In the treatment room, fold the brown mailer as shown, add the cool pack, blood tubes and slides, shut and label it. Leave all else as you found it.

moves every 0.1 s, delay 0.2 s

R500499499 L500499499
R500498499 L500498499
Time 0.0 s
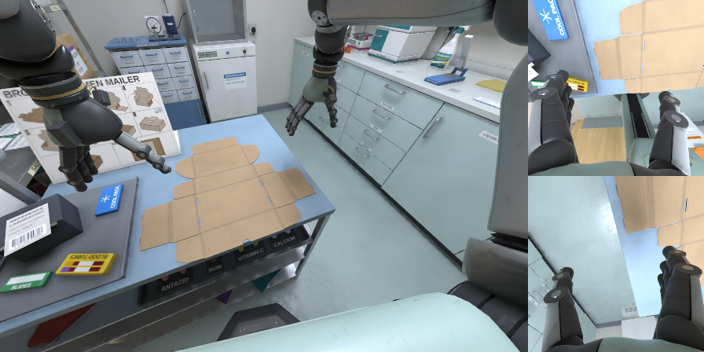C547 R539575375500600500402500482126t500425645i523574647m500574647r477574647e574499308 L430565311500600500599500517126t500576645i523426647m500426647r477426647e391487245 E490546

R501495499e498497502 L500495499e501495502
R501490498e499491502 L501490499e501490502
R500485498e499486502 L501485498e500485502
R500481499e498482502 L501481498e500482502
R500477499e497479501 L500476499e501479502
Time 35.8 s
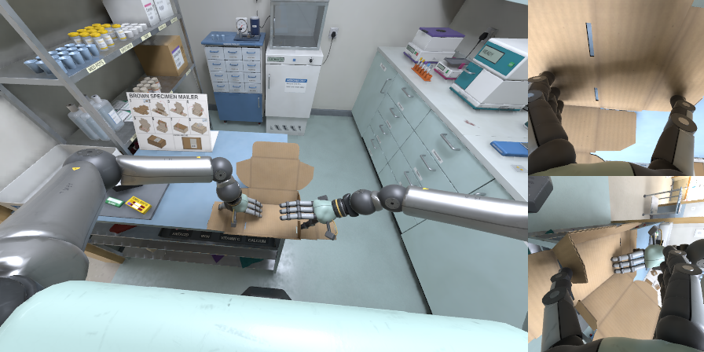C552 R525650316417556500444417500126t500423644i523574647m500574647r477574647e633567272 L476675338506598521400504508126t500590636i523412638m500413639r477413639e403578312 E505552

R478513484501491500500t500502501
R482513482500493500500 Lt500488506
R490509487
R496503494500499500500 Li500520509
hold
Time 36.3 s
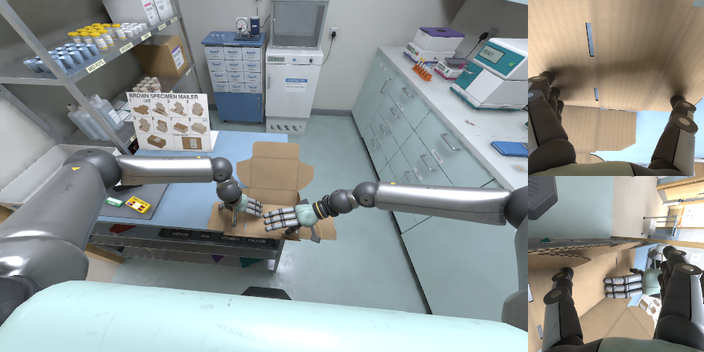C552 R513655310418556486445417490126t500425645i523574647m500574647r477574647e624571283 L476675338506598521400504508126t500589636i523412638m500413639r477413639e403578311 E505552

Lt500494503i500513506
Lt500496502i500506503m500502501r500502501
Lt500494504m500504502r500504502
R500501498t500502500i500498500m500498500r500498500 Lt500490506i500507504m500506503r500506503
R508496506498504502500t500505500i500495500m500495500r500495500 Lt500485508i500510505m500508503r500508503
R518490516498508502500t500508500i500492500m500492500r500492500
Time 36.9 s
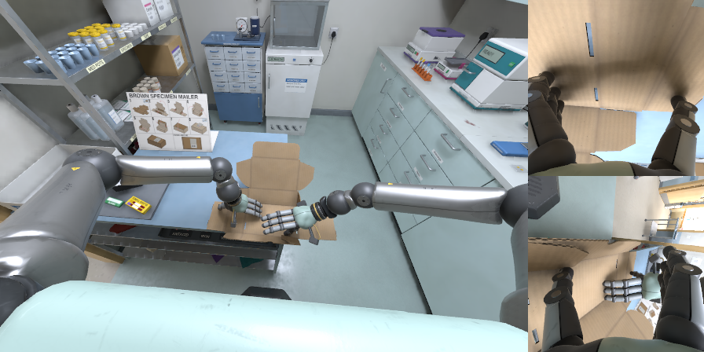C552 R512656309419557486444418488126t500425645i523574647m500574647r477574647e624571283 L476675338506598521400504509126t500590635i523412637m500414639r477414639e403578311 E505552

R525488518499510501500t500510500i500490500m500490500r500490500 Lt500488506i500509505m500504502r500503501
R527491513499510500500t500510500i500489500m500489500r500489500 Lt500489505m500502501
R526496506499510500500t500508500i500489500m500489500r500489500 Lt500489506i500508505m500501501r500498500
R525500502500509501500t500507499i500489499m500489499r500489499
R529503498500508502500t500506500i500489500m500489500r500489500 Lt500485508i500511506m500504502r500501501
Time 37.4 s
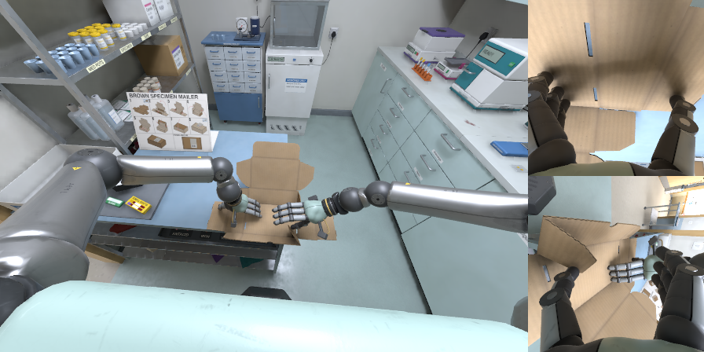C552 R522652315417556495444417496109t500435646i523562647m500562647r477562647e630569276 L476675338505598521400503508126t500589636i523411637m500418641r477421642e403578312 E505552

R536504496500507504500t500506500i500489500m500489500r500489500e515497471 Li500510506
R549504494501505509500t500507499i500489500m500489500r500489500e516495466 Lt500488507i500509505m500503501r500501500
R560503494502504513500t500508499i500488500m500488500r500488500e514497466 Lt500490506i500508505m500502501r500498499
R566505494501503515500t500509500i500488500m500488500r500488500 Lt500493504i500507504m500500501r500496498
R566507495501503517500t500510500i500495500m500495500r500495500 Lt500495503i500506504m500499500r500496498
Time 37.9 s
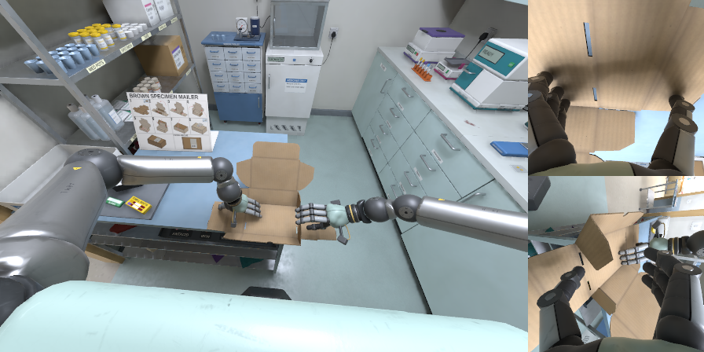C552 R541653315414550507450413504085t500444646i523546647m500546647r477546647e639567260 L476675338505598521400503508126t500588637i523410637m500418641r477421643e404578312 E505552

R561510500502503518500t500510500i500495500m500495500r500495500 Lt500496502i500505503m500498499r500496498
R557516503503503518500t500510500i500496500m500496500r500496500 Lt500498501i500504502r500496498
R540527504502502513500t500510500 Lm500497498
R520539505501501508500t500501500i500499500m500499500r500499500 Lt500498501
R496538507t500510499i500493499m500493499r500493499 Lt500496503i500504503m500499500
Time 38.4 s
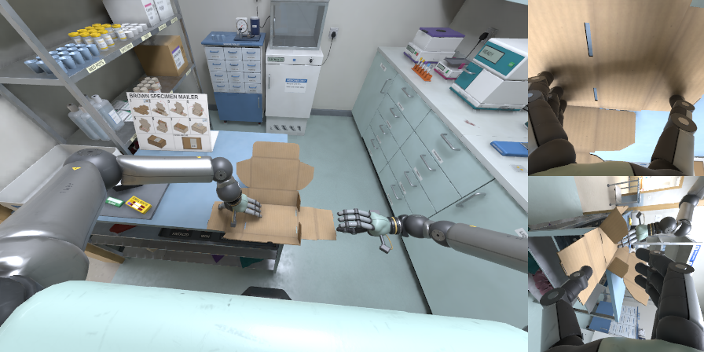C552 R572656314404524513476403503064t500455645i523536647m500536647r477536647e640574251 L476675338505598521400503509126t500589637i523411637m500417641r477417641e403578312 E505552

R479531508t500502500i500499500m500499500r500499500 Lt500493504i500506504m500502501r500502501
R466517509t500505500 Lt500489506i500507505m500504502r500504502
R461505508 Lt500491505i500507504r500503501
R472493505 Lt500492505i500507504m500502501
R489485502 Lt500493504i500506503m500501500r500499499
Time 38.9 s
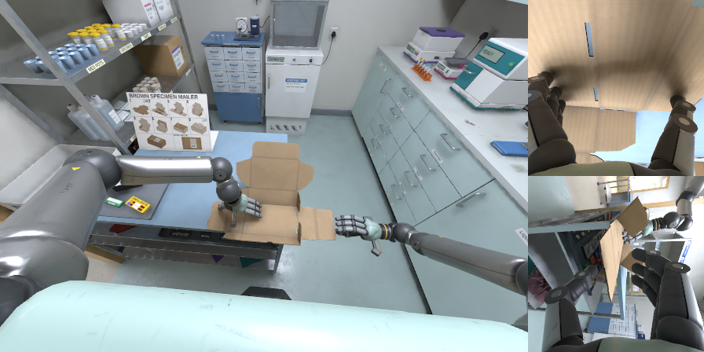C552 R573673317402513514487401502050t500463645i523532647m500532647r477532647e631592256 L476675338505598521400503509126t500589636i523411637m500416640r477416640e403578312 E505552

R498476500499500498500
R498468500499500496500e516467498 Lt500494503
R493463501499500495500e516461497 Lt500493504i500506504
R487461502499500494500 Lt500490506i500508505m500502502r500502502
R480462502499500493500 Lt500486508i500510506m500504503r500504503
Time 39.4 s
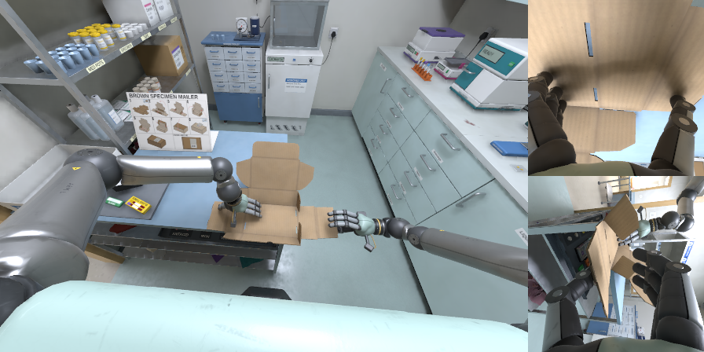C552 R566664319402517514484401502050t500465645i523532647m500532647r477532647e635583256 L476675338505598521400503509126t500589636i523410636m500416640r477417640e403578312 E505552

R474464502499500493500t500502499 Lt500485508
R469468502499499494500 Lt500488506i500509505m500503501r500502500
R464472503500499496500 Lt500492504i500507504m500501500r500498499
R461478503500500498500 Lt500494503i500506504m500500499r500496498
R458483503500500499500t500502500 Lt500496502i500505503m500499499r500496498
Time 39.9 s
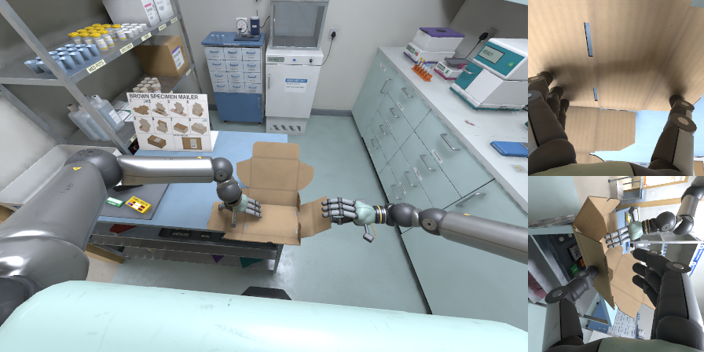C552 R555645320405528514472404504050t500464645i523533647m500533647r477533647e641567253 L476676338505598521400503509126t500588637i523410637m500417641r477420643e403578312 E505552

R456488504t500502500
R458494504e491505523 Lt500494504i500506504m500500501
R484496501e497500509 Lt500491506i500508505m500502502r500502501
R518494498e505494489 Lt500487507i500509505m500504502r500504502
R539495496e509490479 Lt500489506i500508504m500503501r500503501
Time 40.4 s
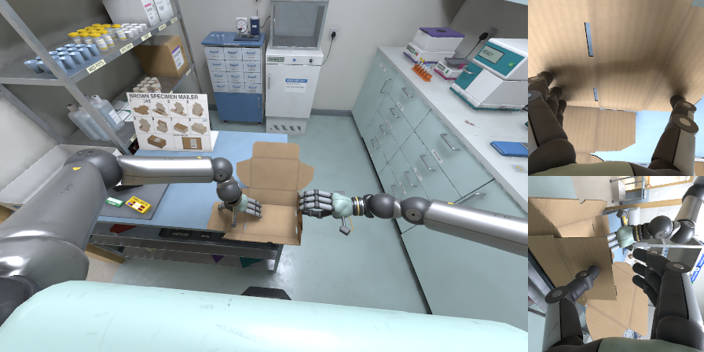C552 R534637321406531514470405504049t500466645i523533647m500533647r477533647e639568259 L476676338505598521400503509126t500589636i523411637m500416640r477416640e403578312 E505552

R542496496500500500500 Lt500492504i500507504m500501500r500499500
R538491497 L499508498t500495503i500506504r500497499
R532482498t500500501 L499506497t500496503m500499500
R506486498507497493500t500499500 L491505494i500505503r500498499
R474496500515494485500 L481505489t500497502
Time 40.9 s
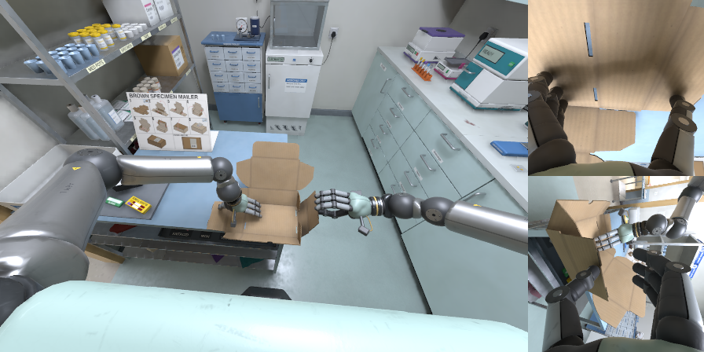C552 R548635320406531514470405504049t500466645i523533647m500533647r477533647e643563250 L476675338505598521400503509126t500589637i523410637m500416640r477418641e403578312 E505552

R456502501519491480500 L474506486t500498501i500504502m500499499r500498499
R453504500519490479500 L471506485
R454504501519489480500e489495536 L471505485t500499500i500504503m500499499
R455504501518488480500e484494544 L473505485r500499499
R455504501517487480500e477492552 L473505486t500500501
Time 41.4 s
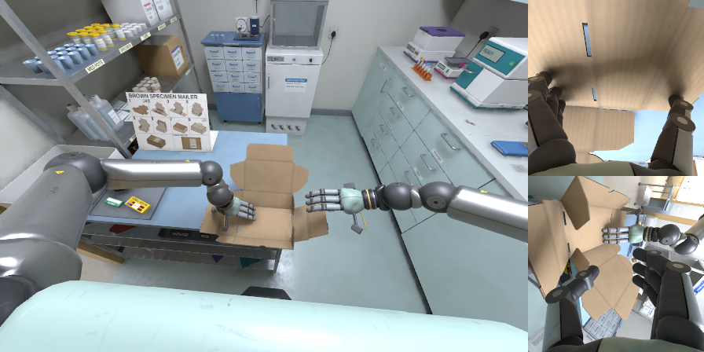C552 R542632320413547514451415481049t500465645i523533647m500533647r477533647e642560253 L468675334504598522400503509126t500588638i523410636m500415640r477415640e395577307 E505552

R455504501516486480500 L473505486i500505503
R454504501515485479500 L481505490t500497502i500507504m500501501r500501501
R454505501514484479500 L491505494t500493503i500508504m500503501r500503501
R456508501513484480500 Lt500495502m500502501r500502501
R458513501511484482500 Lt500497501i500507503m500501500r500501500
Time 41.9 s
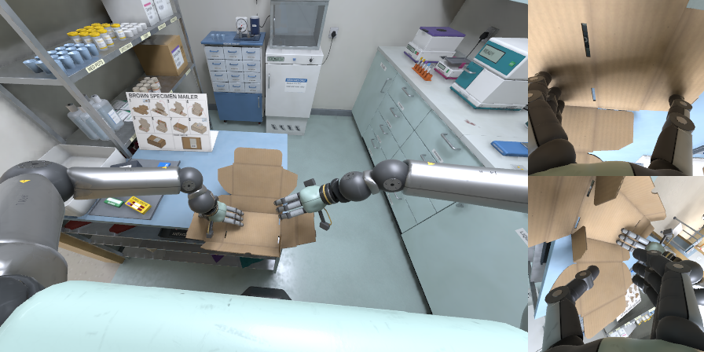C552 R516635321435574514434454440050t500465645i523533647m500533647r477533647e628555281 L456675328505598522400503509126t500588638i523409636m500414639r477414639e384575299 E505552

R469525500507488487500e448499538 Lt500498501i500506504m500499500r500499499
R484538499504494493500e468513520 Lt500497502i500507504
R496530498e487517506 Lt500493504i500508505m500502501r500501501
R501512498 Lt500490505i500510506m500504502r500503502
R501501499500500500500 Lt500491505
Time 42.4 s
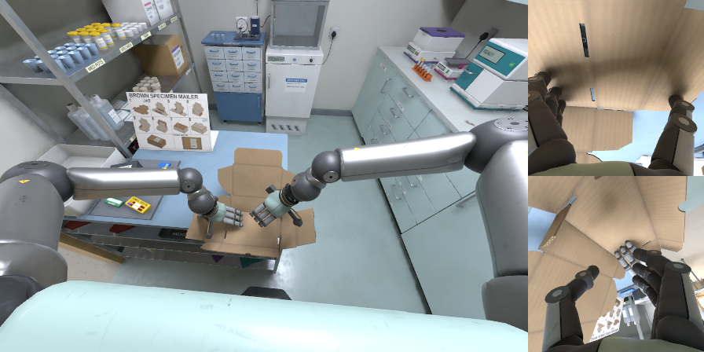C552 R499647321454587515442483420050t500465645i523533647m500533647r477533647e602554304 L456675328504598522400502509126t500587637i523408636m500415639r477416640e385575299 E505552

Lt500493504i500509505m500502501r500501501
R499501499 Lt500495503i500508504m500501500r500499499
R497513497 Lt500497502i500507504m500499500r500498499
R495528494500501500500 Lt500498502i500506504r500498499
R495536494 L498505497t500498501m500499500r500498499
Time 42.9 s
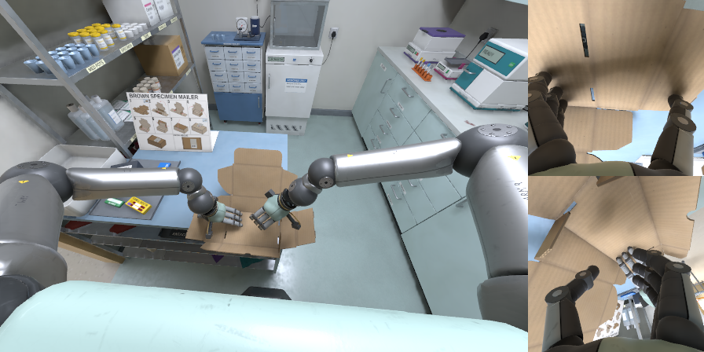C552 R499651321454587515443484420050t500465645i523533647m500533647r477533647e601557305 L455676328504598522400502509126t500587638i523409636m500416640r477418641e385575299 E505552

R497536496 Lt500499501r500498499
R499532498 Lt500499500i500505503m500499499
R500527498e495517499
R500519499e496510500 Lr500499499
R500512499 Lt500500501
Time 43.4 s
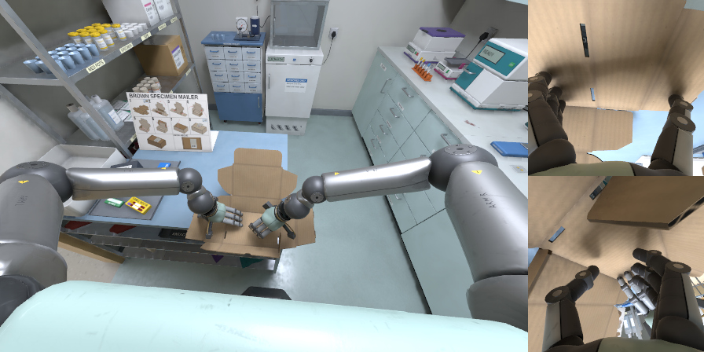C552 R497668319454587515442483420050t500465645i523533647m500533647r477533647e597569304 L455676328504598522400502509126t500587638i523409636m500415640r477415640e385575299 E505552

R500510498 Lt500497502i500506503
R500510498t500498501 Lt500495503i500507504m500502501r500502501
Rt500498502 Lt500496502m500501501r500501501
Rt500497502 Lt500497502i500506504
Lt500495503i500510506m500506504r500505504
R500509497t500496502 L499499498t500487507i500514508m500510506r500510506
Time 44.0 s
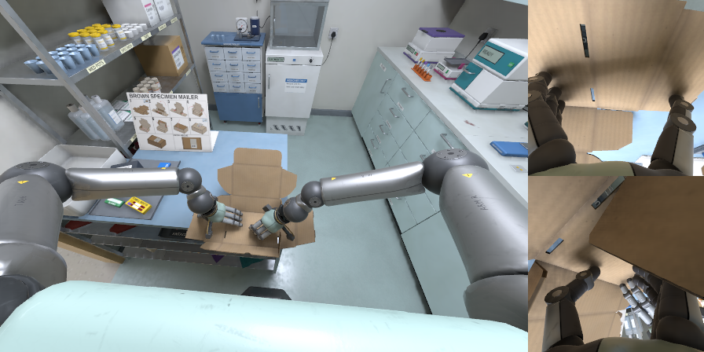C552 R497671320454587517442485420047t500468644i523534646m500533647r477533647e596571305 L455676329504598522400502509126t500588637i523409636m500415639r477415640e384575299 E505552

R500508497t500495503 L498492498t500475510i500520510m500516507r500516507
L499486499t500467511i500523510m500519507r500518506e499490502
Rt500494503i500499501 L500483499500500499500t500470509i500520508m500517506r500516505
Rt500494502i500499501 L499481501499502491500t500471506i500519507m500518506r500517506
L496479503497505480500t500520494i500499500m500497499r500497499
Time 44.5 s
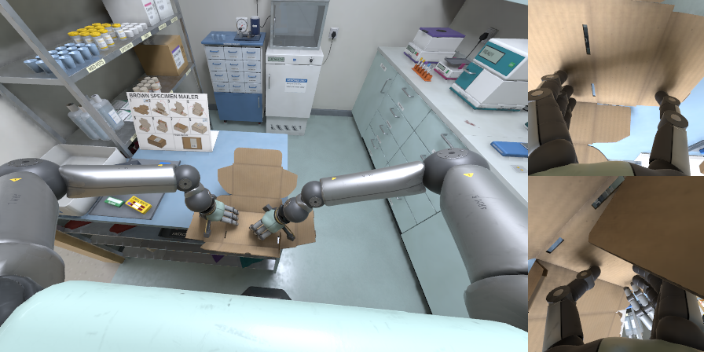C552 R498671320455587517441485420047t500467645i523533646m500533647r477533647e597571305 L455671328505598521400503509116t500565647i523428646m500431647r477432647e384573299 E505552

R499509498t500493502 L494480505497506476500t500523494i500499498m500496497r500497497
L496489503499504485500t500522494i500500497m500497496r500498496
Rt500493501i500499500 L499496502t500504497i500507498m500505498r500505498
Rt500493501 Lt500494499i500509499m500509499r500508499
Lt500490500i500504500m500504500r500504500
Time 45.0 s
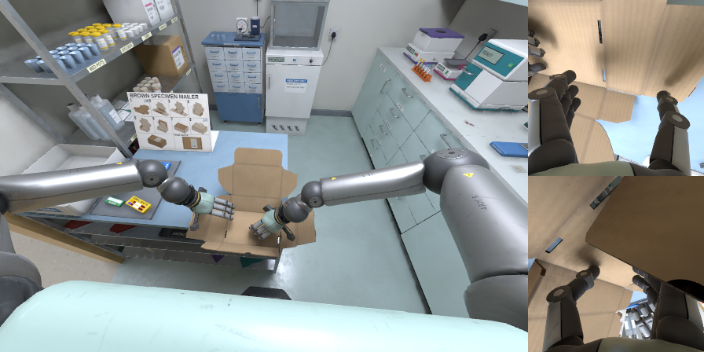C552 R498671320455588517441486420049t500466645i523532647m500533647r477533647e597571305 L454663330532593517406529515119t500574645i523437647m500437647r477437647e371567285 E505552

Lt500489500i500503500m500504500r500504500
Lt500490500i500501500m500501500r500501500
R500500500500500500500t500492501 Lt500487503i500509501m500508501r500508501
Ri500501500 Lt500475502i500516501m500516501r500516501
R500500500t500493501i500501500 Lt500467499i500520500m500520500r500520500
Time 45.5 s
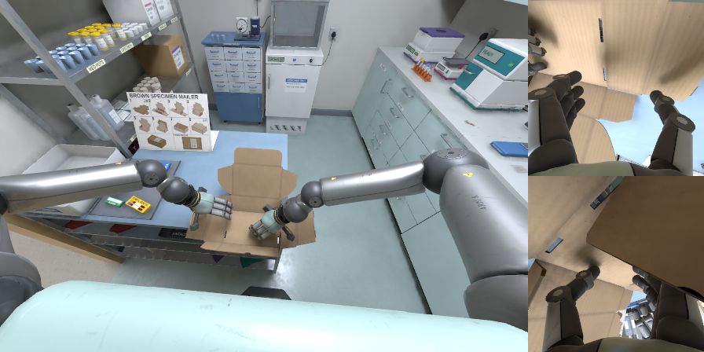C552 R497671320455587517441485420048t500466645i523532647m500533647r477533647e597571305 L454663330532593517406529515100t500562646i523443647m500444647r477444647e370567284 E505552

Lt500469497
Rt500496501 Lt500475494
R502502499t500497500 L500497500500501498500t500522498i500484499m500485499r500484499
R503507498498500501500t500499500 L498493503499502490500t500529500i500481500m500481500r500481500
R504511497497500502500 L494488506499504482500
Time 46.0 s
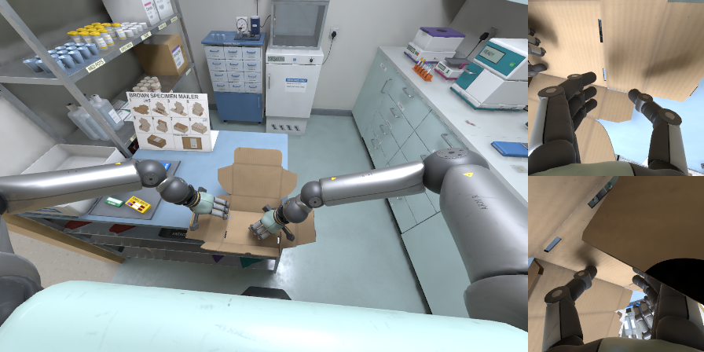C552 R497671319455587518441486420053t500462646i523533647m500533647r477533647e597571304 L454663329532593517406529515047t500528645i523463647m500463647r477463647e370567283 E505552

R504511496t500499501 L491486508499506476500t500516499
Rt500499501 L489487509499509474500
R503511496 L489494510501514477500
L491500511503519480500
Rt500500501 L493505512505522482500
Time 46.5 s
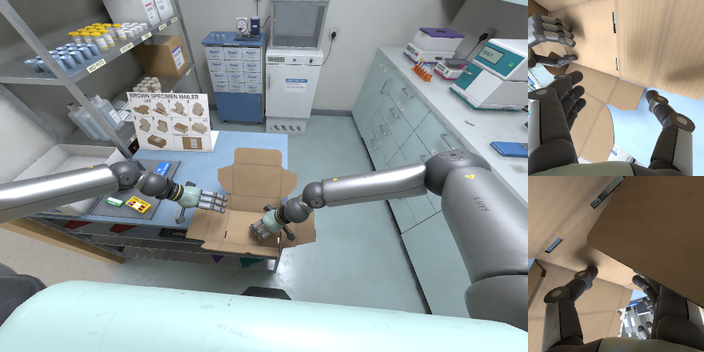C552 R498671320453587518442485420051t500463645i523533647m500533647r477533647e598572304 L451657333562578511422558523092t500555645i523445647m500445647r477445647e364565273 E505552

L493507513506521482500
L494509512507520481500
L501509510507516483500
L518507505505509490500
Rt500500501i500498500 L529503496502503498500
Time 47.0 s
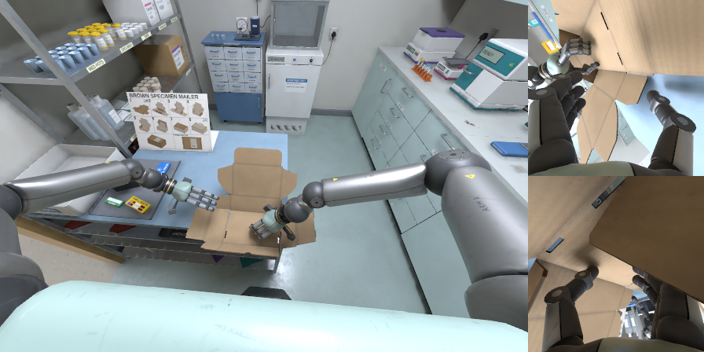C552 R498671320454587518442485420050t500465645i523534647m500533647r477533647e598571304 L446659339585552489460575552094t500557645i523445647m500445647r477445647e371572284 E505552

Rt500500502 L521495486500500504500
L509489479499498507500
Ri500497500 L505488477499498507500e485485484
L509490476498497506500
Ri500497500 L514492478497496505500
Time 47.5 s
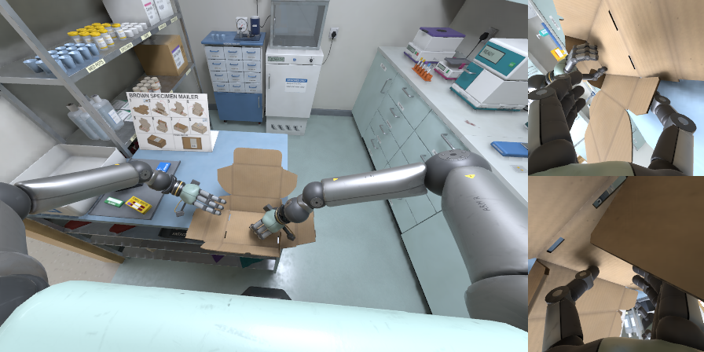C552 R498671320454587518442486420050t500465645i523534647m500533647r477533647e598571304 L455659334585550485466575557095t500557645i523445647m500445647r477445647e372573285 E505552

L518495479497495504500
Ri500497500 L523498482498494502500
L527500486498493501500
Rt500500501 L530502492497493501500
Ri500497500 L531505499497492501500
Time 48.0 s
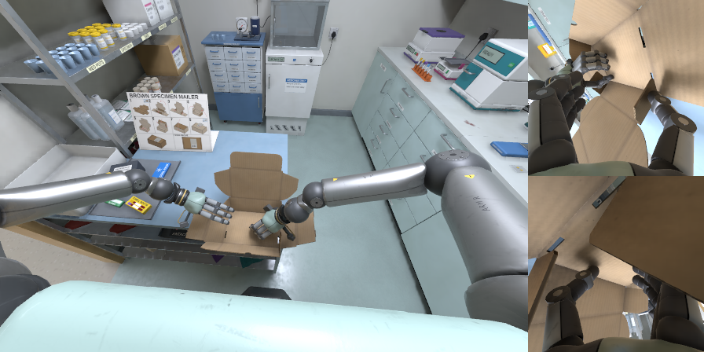C552 R498671320454587518442486420050t500465645i523534647m500533647r477533647e598571304 L464656324582556491456574551095t500558645i523445647m500445647r477445647e367570278 E505552

L530508506497490501500t500498500
L528510512498488501500
Ri500496500 L525512517498486501500
L519512517498487500500
L510507511
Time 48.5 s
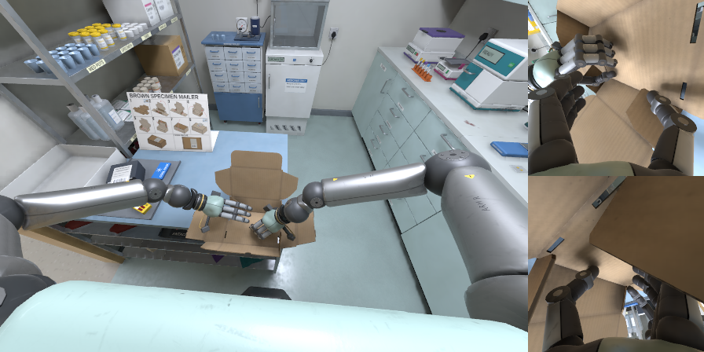C552 R498671320454587518442486420050t500465645i523534647m500533647r477533647e598571304 L478659326582557501447575539094t500557645i523445647m500445647r477445647e370576280 E505552

L503502504500498500500
Lt500501500
Rt500501500 L501500500501500500500t500502500
hold
Ri500496499 L497498497501502500500t500503500
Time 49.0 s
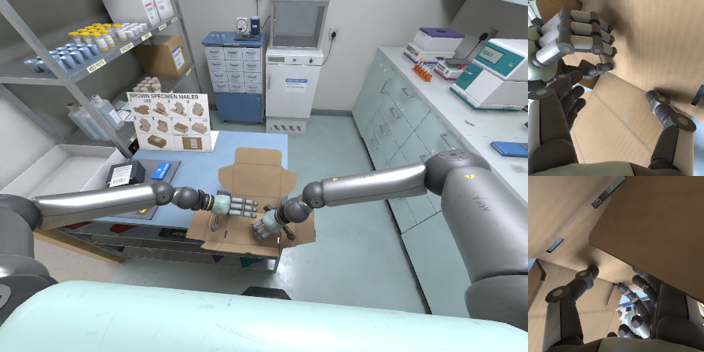C552 R498671321454587518442485420050t500465645i523533647m500533647r477533647e598571304 L483663331581558510443576530092t500555645i523445647m500445647r477445647e373580283 E505552

L488492488501509499500e494488498
L478486480502515499500t500503500
Rt500501501 L472485482503515499500
L472489487503513499500
L474494494502510499500t500499500
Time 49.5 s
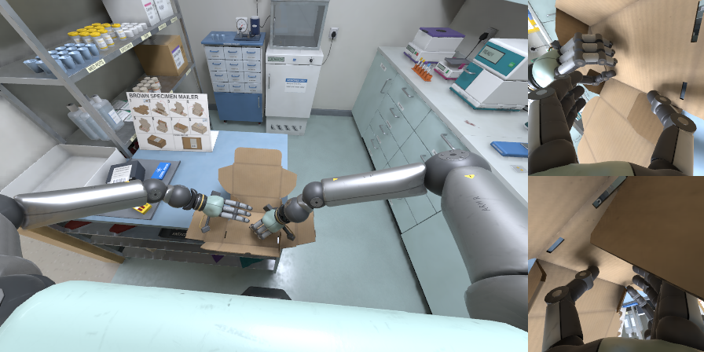C552 R498671320453587518442485420050t500465644i523533646m500533647r477533647e598571304 L476659325582557500448575540095t500557645i523445647m500445647r477445647e370576280 E505552

Ri500496500 L475498497501506498500t500499500
L473499498498502498500
L469499494494498498500
L462495488487490497500
L460495480482485495500
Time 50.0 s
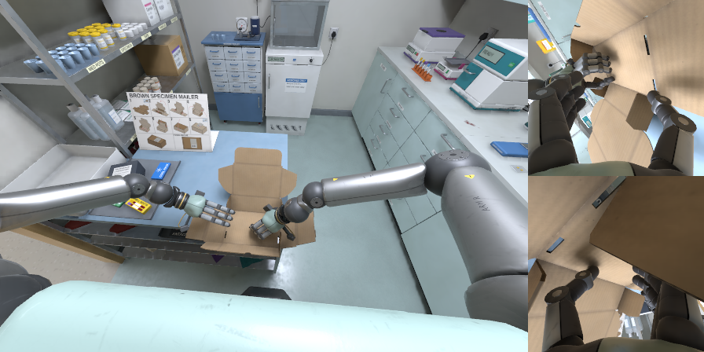C552 R498671320454587518442485420050t500465645i523533646m500533647r477533647e598571304 L461657322583555491455576547095t500557645i523445647m500445647r477445647e366571276 E505552

L464499472482485494500
L471506465484487495500
L481513460488490495500
Rt500502502 L492517460491492496500
L507516467494494497500
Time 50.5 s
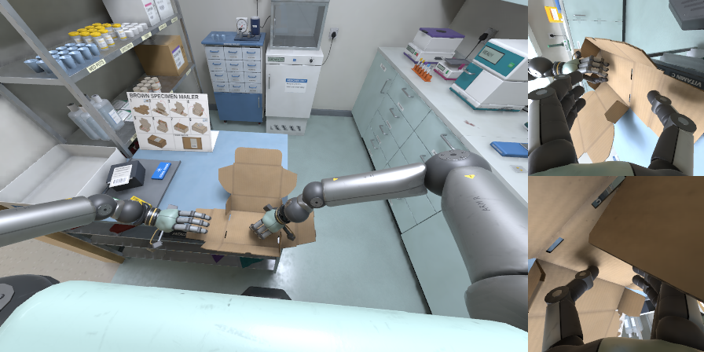C552 R498671321454587518442485420050t500465645i523532646m500533647r477533647e598571304 L443657309589545497455589511095t500557645i523445647m500445647r477445647e359565260 E505552

Ri500497501 L519512478496497498500
Rt500502501 L528507490498499500500
L528500502500499502500
Ri500499500 L517491512500500505500
L507485519500501507500
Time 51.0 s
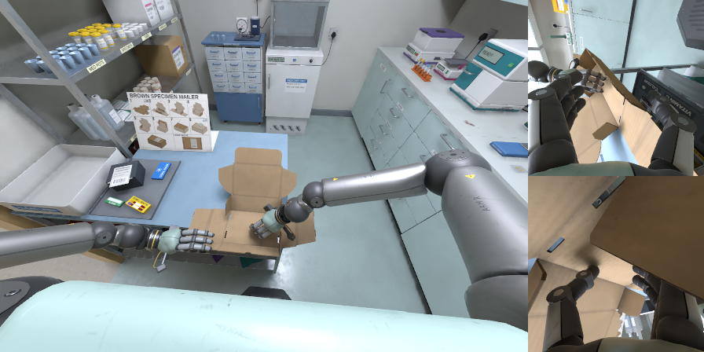C552 R498671321454587518442485420049t500465646i523532647m500533647r477533647e598571304 L450664297591542500458591500095t500557645i523445647m500445647r477445647e359567257 E505552

Ri500499500 L508484522500501508500
Ri500499500 L513486522500502508500
Rt500501500 L518489520501505507500e506502520
L523492517501508505500
Ri500500499 L526494512500509503500
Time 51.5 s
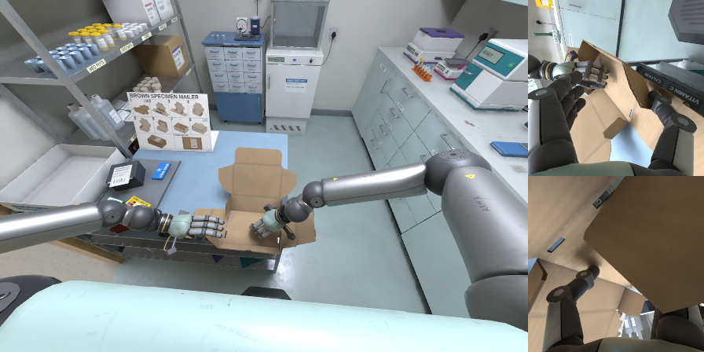C552 R498671321454587518442485420049t500466645i523532647m500533647r477533647e598571304 L456657307585553498447585501095t500558645i523445647m500445647r477445647e359566260 E505552

Ri500501500 L527497506500510501500
L528500500500510500500
Rt500500501 L528504495500510500500t500498500
L526508490500510500500
Ri500500501 L522511485500510500500
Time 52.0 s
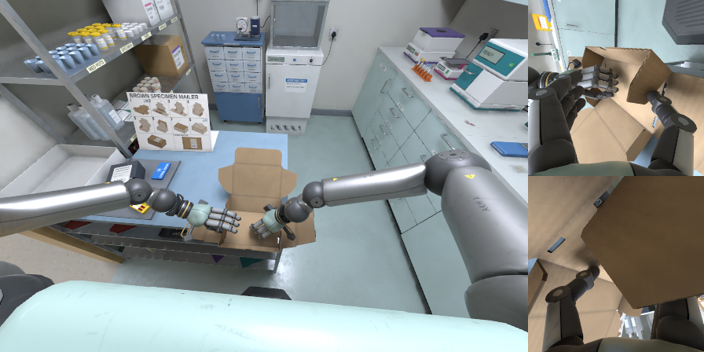C552 R498671321454587518442485420049t500466645i523533646m500533647r477533647e598571304 L470656310581556483445583511095t500558645i523445647m500445647r477445647e365571274 E505552

L518513480500508500500
L513513481500506500500
Rt500499501 L506507488500503500500
L502502495
hold
